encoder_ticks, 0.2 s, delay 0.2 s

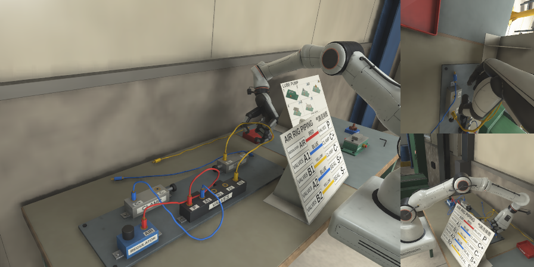R joints 18 58 56 -29 119 66, 660 -92 112, 1 75 -66, -72 -45 -53, 17, tips 24 39 155, 24 94 157, 9 61 105, -14 57 94, -30 56 84. Torso joints 578. Base. Camera 2 839 627, 66 -63 -42, -67 -74 5
2249,2707,2690,1714,3402,2795,17,24,39,155,24,94,157,9,61,105,-14,57,94,-30,56,84,578,0,0,2048

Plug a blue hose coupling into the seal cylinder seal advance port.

2219,2704,2693,1663,3413,3002,17,24,40,155,24,94,157,9,61,105,-14,57,94,-30,56,85,578,0,0,2048
